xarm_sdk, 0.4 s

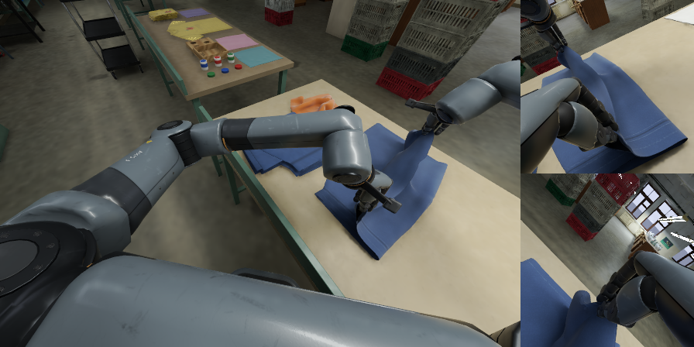R 661 -455 920, 17 -22 -96, 78 -57 26, 0, tips 16 37 124, 24 52 125, 6 52 126, -13 48 121. L 352 -223 896, -21 -19 -96, -68 74 0, 0, tips 15 -39 124, 24 -48 124, 6 -52 125, -13 -48 121. Base. Head 10 55. Camera 122 12 1305, 57 10 -82, 17 -99 0
right.set_servo_cartesian([661.4, -455.4, 920.1, 164.7, 4.3, 53.0])
right.set_gripper_position(0)
right.move_thumb(15.6, 36.6, 124.1)
right.move_index(23.9, 51.7, 125.0)
right.move_middle(5.6, 52.4, 126.2)
right.move_ring(-12.6, 47.5, 121.1)
left.set_servo_cartesian([352.0, -222.9, 895.9, -179.8, -16.4, -137.6])
left.set_gripper_position(0)
left.move_thumb(15.0, -39.0, 124.2)
left.move_index(23.6, -48.3, 124.2)
left.move_middle(5.6, -52.3, 125.5)
left.move_ring(-12.6, -47.6, 120.9)
base.move(0.0, 0.0, 0.0)
head.move(9.9, 55.0)

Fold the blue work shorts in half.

right.set_servo_cartesian([684.3, -433.5, 891.0, 161.3, 18.2, 51.7])
right.move_thumb(22.1, 75.0, 104.5)
right.move_index(22.7, 30.8, 114.6)
right.move_middle(5.6, 37.8, 118.5)
right.move_ring(-13.1, 48.1, 121.1)
left.set_servo_cartesian([368.5, -207.3, 880.2, -180.3, -26.4, -135.6])
left.move_thumb(22.1, -77.0, 104.5)
left.move_index(21.8, -28.2, 113.9)
left.move_middle(5.6, -38.7, 118.3)
left.move_ring(-12.2, -48.3, 120.9)
